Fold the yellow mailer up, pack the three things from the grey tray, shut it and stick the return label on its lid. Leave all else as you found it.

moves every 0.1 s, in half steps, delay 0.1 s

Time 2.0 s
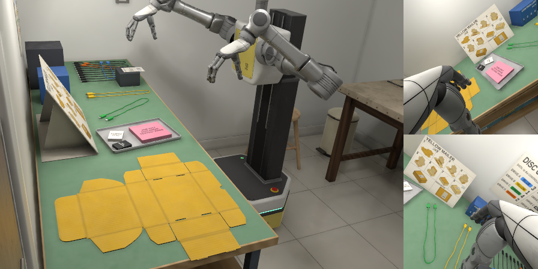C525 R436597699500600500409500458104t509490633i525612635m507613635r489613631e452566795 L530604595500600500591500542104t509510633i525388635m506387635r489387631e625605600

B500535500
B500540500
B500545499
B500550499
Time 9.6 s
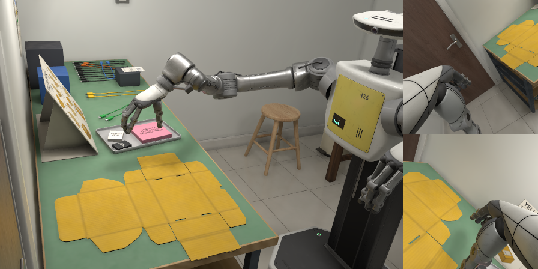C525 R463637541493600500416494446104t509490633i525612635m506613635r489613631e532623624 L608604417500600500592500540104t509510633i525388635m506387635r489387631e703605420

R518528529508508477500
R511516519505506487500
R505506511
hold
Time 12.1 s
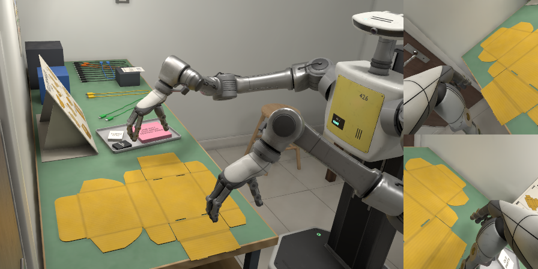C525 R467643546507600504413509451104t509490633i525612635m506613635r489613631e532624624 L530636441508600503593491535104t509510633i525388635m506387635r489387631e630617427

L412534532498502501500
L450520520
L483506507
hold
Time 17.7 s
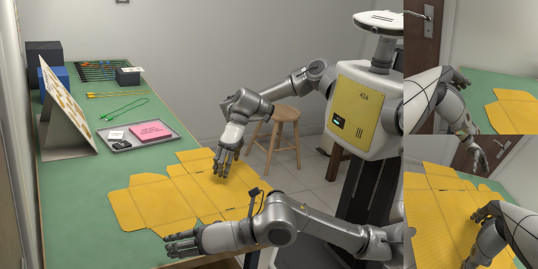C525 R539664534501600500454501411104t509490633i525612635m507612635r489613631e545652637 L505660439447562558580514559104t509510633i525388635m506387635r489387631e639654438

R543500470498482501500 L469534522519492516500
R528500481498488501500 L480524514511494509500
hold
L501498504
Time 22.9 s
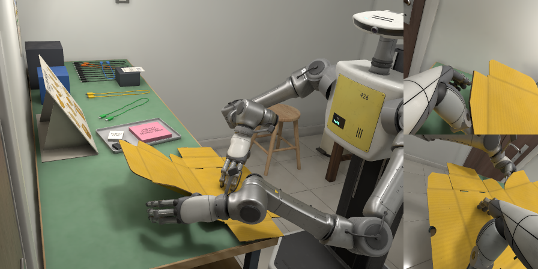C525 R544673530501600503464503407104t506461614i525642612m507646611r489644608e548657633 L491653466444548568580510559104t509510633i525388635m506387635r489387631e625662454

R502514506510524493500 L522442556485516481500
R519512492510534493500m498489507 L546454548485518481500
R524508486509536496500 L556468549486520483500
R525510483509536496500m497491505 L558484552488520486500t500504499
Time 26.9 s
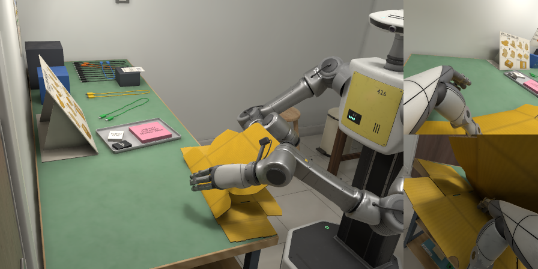C525 R550677525491599493424489436104t506461614i525642612m507643612r489644608e565661627 L521651495473566570595505532104t509510633i525388635m506387635r489387631e643650462

Rt500500501
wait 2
R493500497501500497500t500500499i500497502m499496504r500498502 L468482503499508498500
R487502492502502496500i500494506m499494506r500494506 L434464500499514498500
R484500491i500491508m500492508r500491509 L415456483499508498500
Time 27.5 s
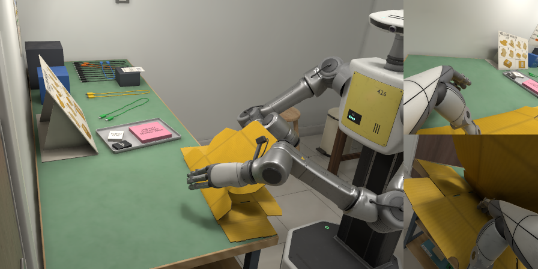C525 R549677524491599493424488436104t506461615i525641613m506641614r489643609e565661627 L517649495476567571596504528104t508515631i525388635m506387635r489387631e640648463

R491498494i500490510m500489510r500489510 L415462462502494499500
R496496498i500487510m500487511r500489509 L419474439507484503500
R496496498504500495500i500486510m500486510r500489508 L428490421511480509500t500498501
R496498498i500485510m500484510r500489508 L460502404510482510500t501495502
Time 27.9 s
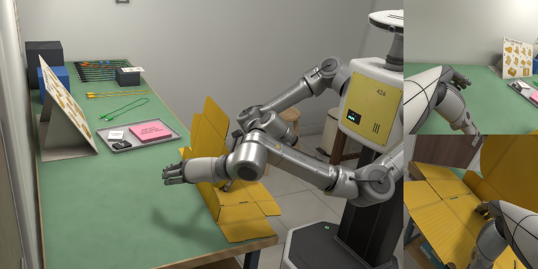C525 R547675523491599493423489437104t506461614i525632622m507636622r489630621e564660625 L500643486474564572595503531104t508517630i525388635m506387635r489387631e624632469

R496494498i500485510m500483510r500489507 L496506393506486508500t501494503
R494472502507496493500i500484509m500483509r500488507 L532504392499492506500
R488450504513490491500i499483507m500482508r500488505 L555500411492502503500
R479452505520484486500i499485504m500486505r500489502 L579502445483512500500t500499500
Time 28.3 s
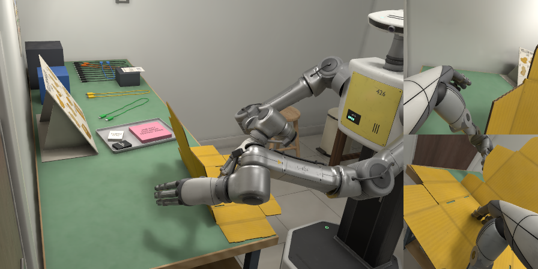C525 R546670522494600495424492435104t506462615i525617633m507619632r489616630e562657623 L500644465466560572592507538104t509511633i525388635m506387635r489387631e622627469

R473468507523482484500t500499499i500488501m500489502r500489500 L598504480474518498500
R470480509523480484500i500495500m500489501r500495500 L608508501472522498500e584538439
R469482507523478484500i500496500m500495500r500495500 L608508508472526498500e582524446
R467484508523478484500i500498500m500495500 L607508511472526498500
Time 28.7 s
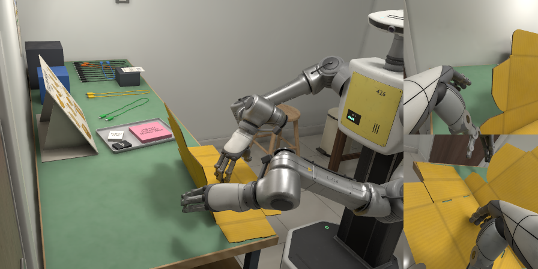C525 R540665524504599511434511426104t506462615i525603635m507604636r489604631e556647620 L519646460475573564596512524104t509510633i525388635m506387635r489387631e638634456

R469486507523478484500t499505504i500496501m500499500 L607510513471526496500
R469486507522478487500t499514509i500489501m500495500 L605510517472528498500
R469484507522478487500t500503502i500500499m500498500 L601508522474528501500
R469486507523478484500t500503500i500503499 L593510533475528505500
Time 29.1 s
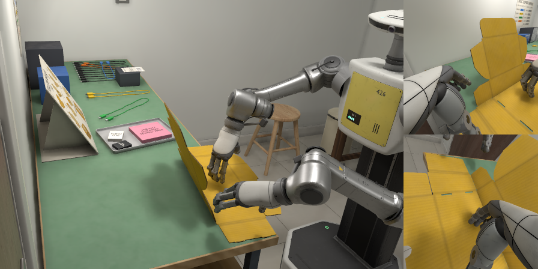C525 R534662526511595530449531420104t507471625i525595636m507601635r489602631e552636615 L541649462486585550599514504104t509510633i525388635m506387635r489387631e655637447

R469486507523478484500t499496498m500501500 L586510543477530509500
R469488507522478487500t500499500i500502500 L577512551479530512500
R471490508522480487500t501505501 L572510555480530514500
R474500508520480486500t501510504 L567510558481532515500
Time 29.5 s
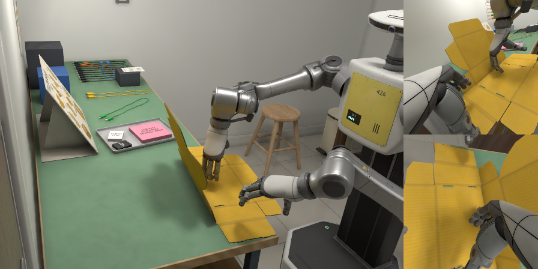C525 R527659528516587547467550420104t507473625i525601635m507601635r489602631e550626607 L559652470487592537596521482104t509510633i525388635m506387635r489387631e671641442

R476510507516482489500 L567512561483532517500
R485510506511490495500t500504501 L567512561484530516500
R495504503504496499500t500501500 L568512563484530516500
Rt500502501 L566516566483530517500
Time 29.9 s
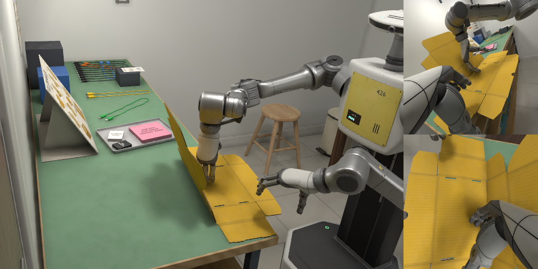C525 R523661529517580558479561423101t508483629i525601635m507601635r489602631e551621599 L573655482483594528587528459104t509510633i525388635m506387635r489387631e682645441

Rt501506504 L563524570484528519500
Rt501509504 L552540578487526516500
Rt501511503 L541556584491522516500
Rt502511502 L525568585496514515500
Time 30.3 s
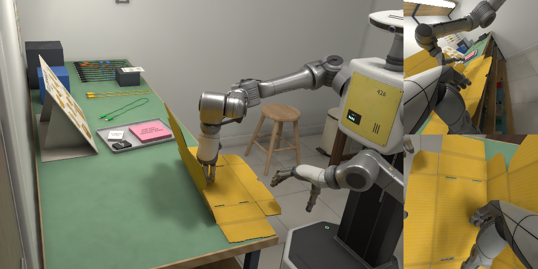C525 R523661529516580558479560423095t509490633i525601635m507601635r489602631e551621599 L584662496475595521573532440104t509510633i525388635m506387635r489387631e692650443

Rt501506500 L513572581499508513500
Rt501504500 L508574582501508512500
R502500503t501503500 L505576581502506513500
R502512503t500511501i500494501m500497500 L505578581502506513500
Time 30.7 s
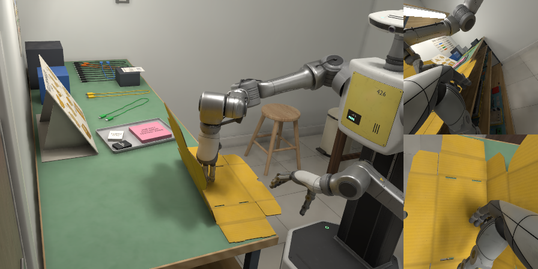C525 R523661529516580558479560423086t510499634i525601635m507601635r489602631e552621599 L587677513468592522565539435104t509510633i525388635m506387635r489387631e695664452

R502524503t500501500i501500500m499500500 L505572574501506512500
R501520502t500503500i500498500m500499500 L504546548
R501514504t500497499i500506499m500503500 L502516520e504520524
Ri501508499 L499500503501500502500e501508509
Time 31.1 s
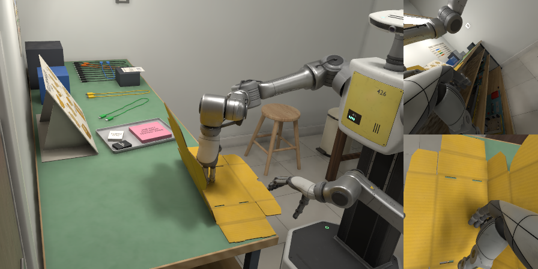C525 R523663529516581557478559422076t511503634i524594636m506597635r489601631e552622599 L587689525462590524561543433104t509510633i525388635m506387635r489387631e698676464

Ri501510499m500506500 Le500502500
Rt500499500i501511499m500507500
Ri501512499m500508500
Ri501514499
R502512506i501515499m500509500
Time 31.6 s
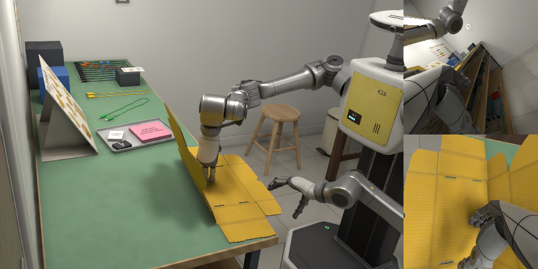C525 R523663529515581557478559422078t511502634i525595636m507597635r489601631e552622599 L587689525462589524560544433104t509510633i525388635m506387635r489387631e699677465

Ri501516498 L497508499
Ri501516498m500509501 L486538490
Ri501517497 L474568479
Ri501518497 L465576473
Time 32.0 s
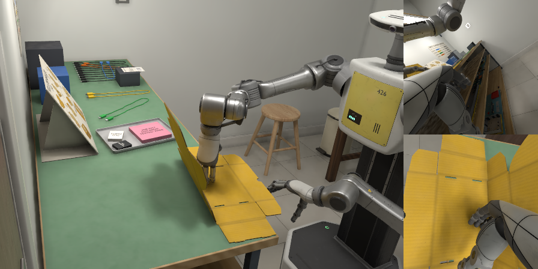C525 R523662529515581557478559422080t511501634i525596636m507599635r489601631e552622599 L585694524462589524560544433104t509510633i525388635m506387635r489387631e699677465

Ri501519496m500509500 L453566471
Ri501520496 L435536470
Ri501521496 L428506474499500498500
Rm500509501 L463476492498500497500
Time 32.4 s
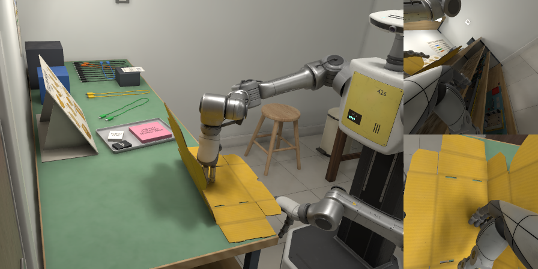C525 R523662529515581557478559422080t511501634i525596636m507600635r489601631e552622599 L574705517462589524560544433104t509510633i525388635m506387635r489387631e693676464

Ri501522496m500510501 L504458509497500495500
Ri501523495 L529450517497498495500
Ri501523495 L528444519495498493500e503500501
Ri502523494 L523422526494498487500e477492494
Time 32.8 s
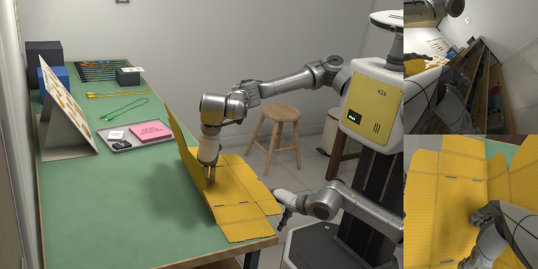C525 R523662529515581557478559422081t511501634i525598636m507600635r489601631e552622600 L575697519465591522562540433104t509510633i525388635m506387635r489387631e688674462

Ri502523494 L512398531492498481500e441476485
Ri502524494 L493386529488496476500
L474384523487496475500
Ri502522495 L455394519487498475500r498497499
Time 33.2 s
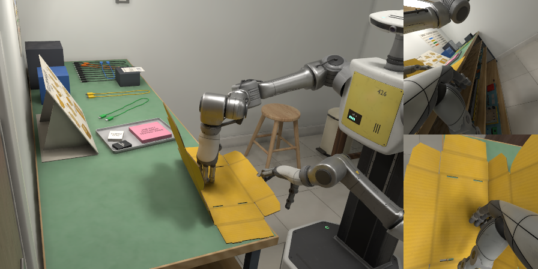C525 R523662529515581556478558422083t511501634i524600635m506602635r489601631e552622599 L577677524477596515568527432104t509510633i525388635m506387635r490390632e678670460

Rm500508500 L443408513487498475500r498492498
L434428497486496476500r497488498
Ri505521495m501506500 L432448479484494480500
Ri505520495m502505500 L436476471488490486500m499499500r496484497
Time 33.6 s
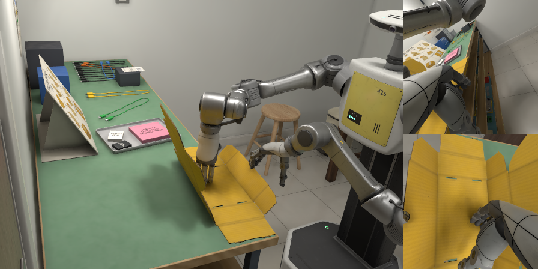C525 R522662529515582556477558422086t511501634i522602635m505604635r489601631e551622600 L567660524494600505573508432104t509510633i525388635m507388635r492399633e653653457

Rm502503500 L442500472493486490500r495482496
Ri506519495 L452514477495484493500r494484496
R508522504502498496500i507519495m502502500 L463516482498486497500r494489497
R508526509490498500500 L476514487499490498500
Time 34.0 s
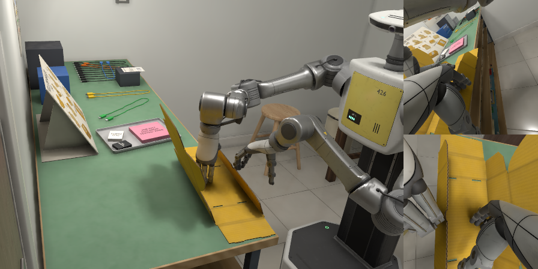C525 R522662529515582555477557421085t511501634i523602636m506604635r489601631e551622600 L557660519500600500579500439104t509510633i525388635m506387635r490384631e643645459

R512530514478498503500i508519495m501501500 L487508492r495495498
R511534516472498505500m501501500 Lr496498499
R511536516473498507500i508519495e502550569 L499502498r496500500
R510540515475498505500i506517495m500500501e505546567 Lr499503501
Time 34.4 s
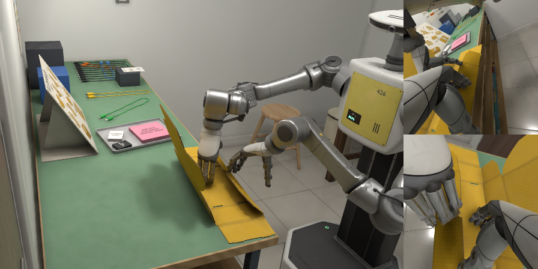C525 R523664531510592538474539412089t510499633i526603635m507603635r489601631e550629611 L554661518500600500581500441104t509510633i525388635m506387635r485378629e642645460

R509540513476498504500e510548556 Lr502506502
R504538509t501506501i503512496m499499500e510536532 Lr504506502
R500532507498498497500t501508501i498495501m500499500 Lr503505501
Rt501510501i495485504 Lr502503501
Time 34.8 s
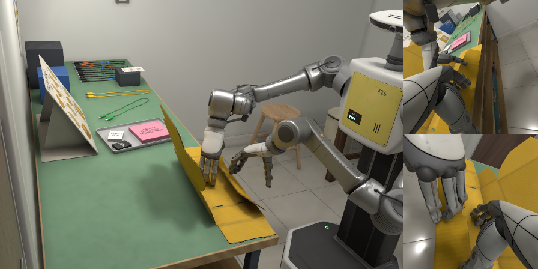C525 R524666531506597525473526407099t510495633i531619631m506602635r489601631e551635622 L555661517500600500581500441104t509510633i525388635m506387635r487385631e642646460

Rt502512501i495483504
R501530509t502513501i495482504
Rt502514502i496482504m501499501
Rt502515501i497486502 L497502502
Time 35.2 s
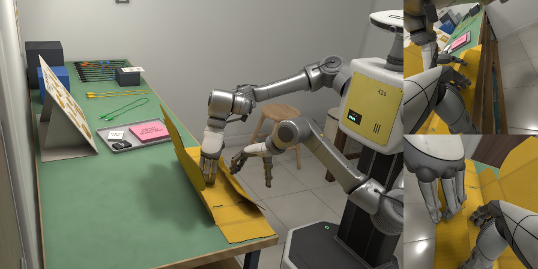C525 R524666531506596526473526407091t510496633i525604634m506602635r489601631e551635622 L555661517500600500581500441104t509510633i525388635m506387635r488387632e642646460

Rt502516501i498490501m501498501
Rt503517501
Rt503517501i501504500m501497501
Rt503518501i502507499
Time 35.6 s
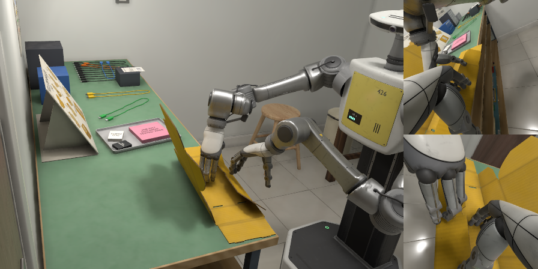C525 R524666531506596526473527407085t510497633i523592636m507603635r489601631e551635622 L554661518500600500581500441104t509510633i525388635m506387635r489387632e642646460

Rt503518501i502507499
Rt503519501m501495502 L507484485
Rt503520501 L521458461
Rt503521501m500495502 L521452432500502500500
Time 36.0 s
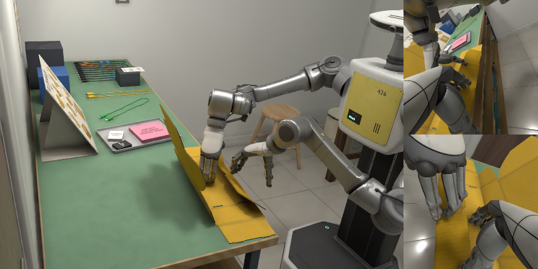C525 R524665531506596526473526407088t510497633i525600635m507603635r489601631e551635622 L556659516500600500581500441104t509510633i525388635m506387635r489387632e642645459

Rm500494501 L509470411500504500500
Rt503522501m500494501 L498488399500506500500e533482470
Rt504523501 L495498399
L494500397499504498500
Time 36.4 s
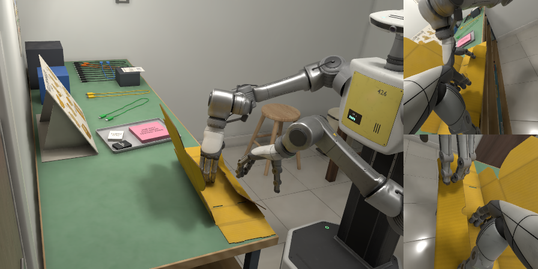C525 R524666531506596526473527407086t510498633i525600635m507599636r489601631e551635622 L558653497499600500579501439104t509510633i525388635m506387635r489387632e649640451

Rt504524501 L494498397499506498500
Rt504524501i500500501m500499501 L492498398500506500500
Rt504525501m500500501 L491500399500504500500
Rt504526501 L477504404499504498500
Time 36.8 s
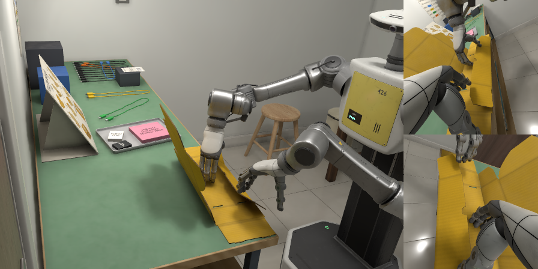C525 R524665532506596526473527407085t510498633i525600635m507598636r489601631e551635622 L557653476499600501576501435104t509510633i525388635m506387635r489387632e654635447

Rm500501500 L458512412499504498500
Rt504527500m499502499 L439520423498504501500
L427526434498504501500
Rt504528500m499503499 L420532448
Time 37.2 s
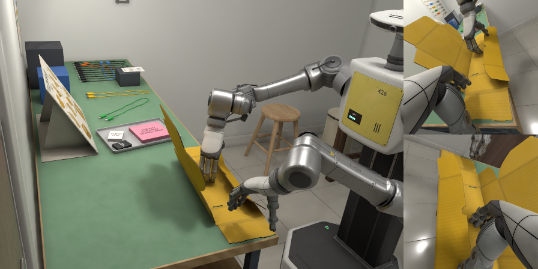C525 R524665532506596526473526407085t510499633i525601636m506599636r489601631e551635622 L548656458500600501574501433104t509510633i525388635m506387635r489387632e649630447

Rm500501500 L412536461
Rt505528500i499500500 L410540482497498502500
L408542508498496504500
Rt505529500 L444530524
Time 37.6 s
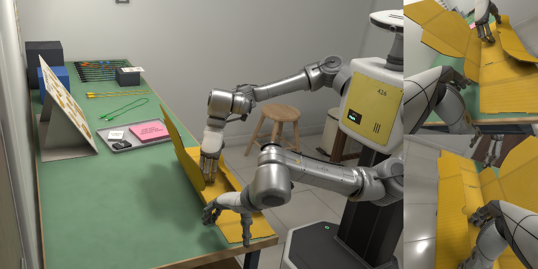C525 R524665532507596526474526407085t510499633i525601636m506600635r489601631e551635622 L530663451500600502574502433104t509510633i525388635m506387635r489387632e630622459

Ri499499500m501500500 L500508534496500501500
Rt505529500 L551492535496508501500m501500500
Rt505529500 L575488541496514498500
Rt505530500m500501500 L567490551498518497500
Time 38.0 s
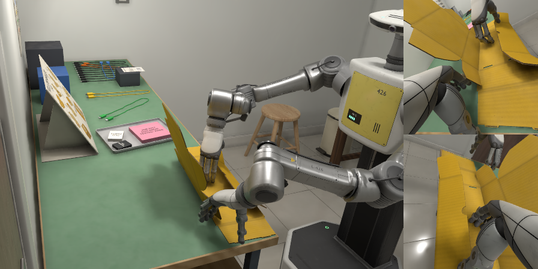C525 R524666532506597525474526407085t510500633i525601635m507600635r489601631e551635622 L532664458499600500572501431104t509510633i524388635m506387635r489387632e630625460

L548496562497520495500
L530500574498520494500
Rt505530500 L518502585498516494500e499510506
L500496588499510496500i501499500
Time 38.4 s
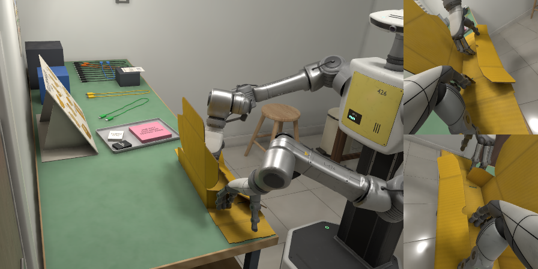C525 R524666532507597525474526407085t510500633i525601635m507600635r489601631e551635623 L542663471501600497563497422104t509510633i524388635m507387635r489387632e638632455

Ri499498500 L480490580
L468490563499496498500
L466496543499484498500m500499500
Ri498498501 L469502529500476500500
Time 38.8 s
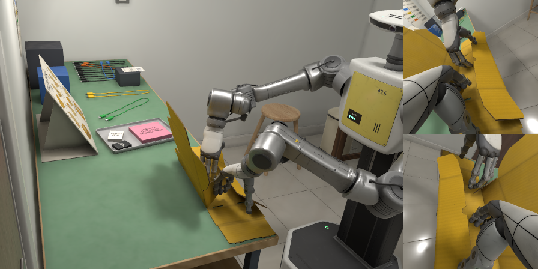C525 R524666532507596525474526407085t510500634i525601635m507600635r489601631e551635622 L538661485503600495563494422104t509510633i525388635m507388635r489388632e634632459

Ri498497501m500501500 L469502526500472500500
L470506523501474502500r500498499
L472510519501476502500
Rt505529500 L481510511500484500500
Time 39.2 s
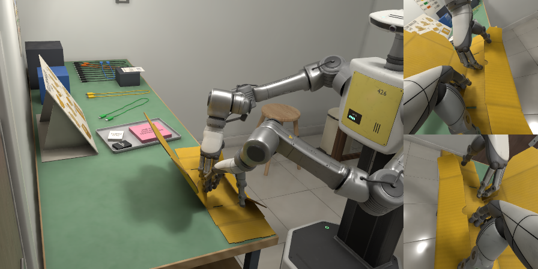C525 R524666532507597525474526407085t510500634i525601635m506601635r489601631e551635623 L532662491504600497576495435104t509510633i525388635m507387635r489388632e631633463

L490506507500492500500
Lr500498499
hold
Ri498497501
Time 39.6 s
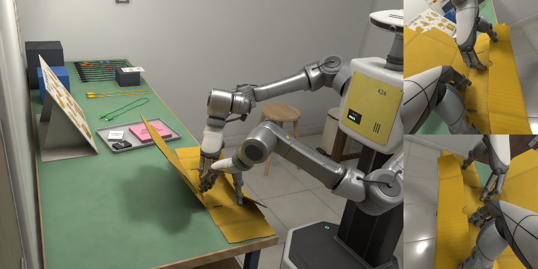C525 R524666532507597525474526407085t510500634i525601635m506601635r489601631e551635622 L530663492504600497580495440104t509510633i525388635m507387635r489386631e630634464

Lr499499500
Ri498496501
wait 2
Rt505528500 L499502496
Ri499496500 Lr500500501
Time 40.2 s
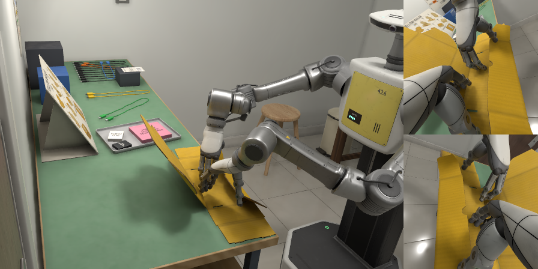C525 R524666532507597525474526407085t510500634i525601636m506601635r489601631e551635623 L530663492504600497580495440104t509510633i525388635m507387635r489386631e630634464

L499502496
hold
Rm500499500
L503502498500504500500r499500500
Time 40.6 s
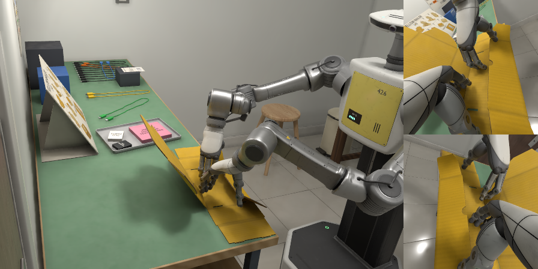C525 R524666532507597525474526407085t510500634i525601635m507601635r489601631e551635623 L530663491504600497580495440104t509510633i525388635m507387635r489386632e630634464

L515498487500516500500
L529496475500528500500r499501500
Rt504527500 L535494470500534500500
L537496462501532497500r500500499
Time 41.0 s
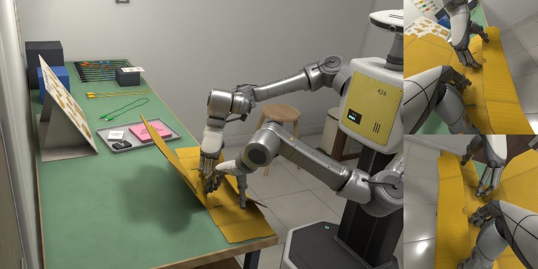C525 R524666532507597525474526407085t510500634i525601635m507600635r489601631e551635622 L534662488503600496571495429104t509510633i525388635m507387635r488387632e632633462

L534504440502522499500
L528510415
Ri498495500 L527506406503498501500
L525494417502492499500
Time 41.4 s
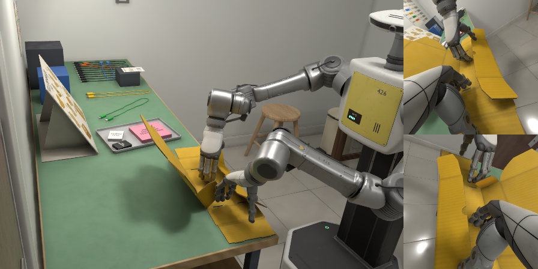C525 R524666532507597525474526407085t510500633i525601635m507600635r489601631e551635622 L541663475502600497561496421104t509510633i525388635m507387635r488387631e636632457

L516494450
Rt504527501i498496501
Rt504526501m500501501 L498500501500498500500
L498500501
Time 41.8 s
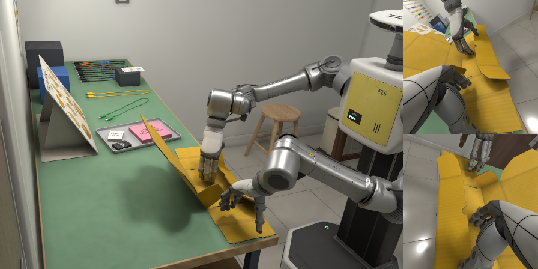C525 R524666532506597525474526407084t510500634i524600635m506600635r489601631e551635623 L544662466502600497564497423104t509510633i525388635m507387635r488387631e640631453

Ri499497501
R501530502503500498500
R501524497515500494500
R497518492528502491500m500502500
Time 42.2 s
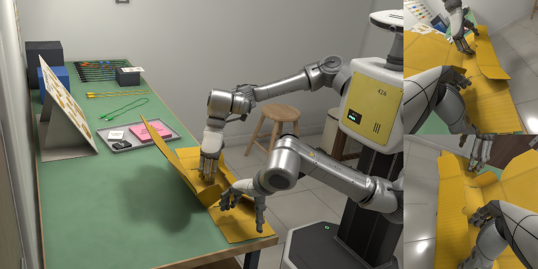C525 R524665532507596526474527407084t510500634i524600636m506600635r489601631e551635622 L544662466502600497564497424104t509510633i525388635m507387635r488387631e641631453

R498514490536500489500
R496512491539500490500i500499500
R498510494539498490500t502514499i501501500
R502500499536500489500t502509499i501503500m501504500 L508498497
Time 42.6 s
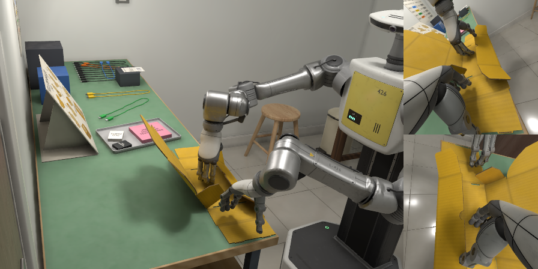C525 R523664529513588546476548416067t512514635i523596636m506599635r489601631e550627609 L544662466502600498564497424104t509510633i525388635m507387635r488387631e641631453

R515470507524502493500t501504499i501504500e500452461 L537496477500494500500
R536446514510508498500t500498500i502503501m500504501e484438509 L568492458500488500500
R570448520499518503500t499493500i501502500m500501500e474438547 L592488461500486500500
R590474525493524505500t498486500m500498500e478466564 L600488479500488500500
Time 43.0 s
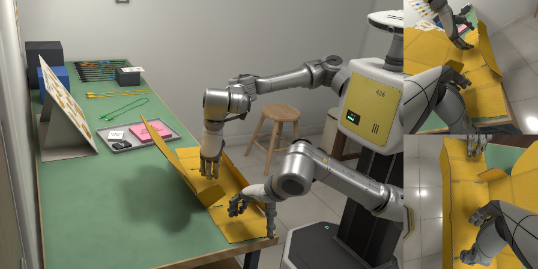C525 R527656530518581556475559423068t513518634i525600636m507603636r489601631e549617603 L553662460502600497569497427104t509510633i525388635m507387635r488386631e649633448

R568504524483524507500t498486499e487506572 L601494505499494498500
R533522516474520511500m500498500 L598498525
R511530512468516513500t499494500 L596500536501500497500
R501532509467514516500 L591502544
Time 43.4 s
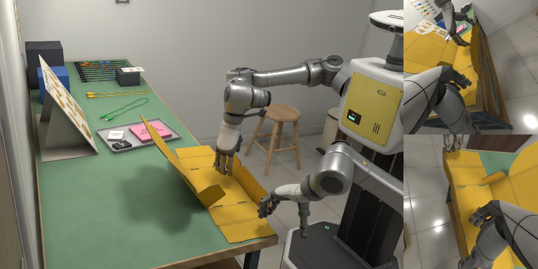C525 R539658533519589541459545421081t511503634i525601636m507601635r489601631e546615618 L574660461502600496571496430104t509510633i525388635m507387635r488386631e669636441

R488532504467512516500t500499500 L572504562501498497500
R480536499469508514500 L545508583501496497500
R481540501480504509500 L512512594501494497500
R492538503 L482514586501494497500
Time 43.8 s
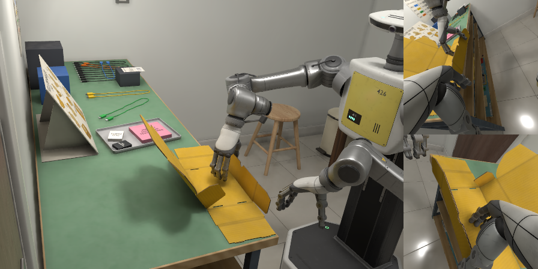C525 R536665532511598519449522417083t511501634i525601636m507601635r489601631e547625630 L587662474503600496573495432104t509510633i525388635m507387635r488386631e682639439

R499524503 L454514532501498497500
L435512477501506497500
Rm500502500 L425506455498512497500
Rm500503500 L421498463495518496500r500500501
